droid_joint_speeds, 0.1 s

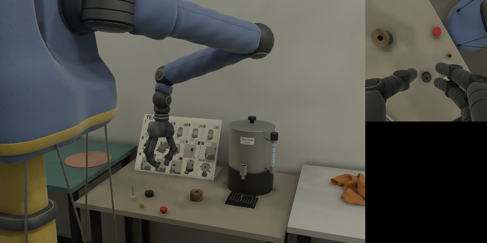R joints 79 26 -110 108 -70 -13 21, 592 -52 180, -8 0 -100, -87 50 7, 30, tips 0 -27 176, 15 26 178, -15 25 178. Torso joints 920. Base. Camera -774 -907 779, 85 47 -26, 48 -88 -1

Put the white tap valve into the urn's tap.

[-0.22, -0.32, 0.06, -0.16, -0.02, -0.12, 0.58, 0.80, 0.000, 0.000, 0.000, 0.000, 0.000, 0.000, 0.000, 0.000, 0.000, 0.000, 0.000, 0.000, 0.00]
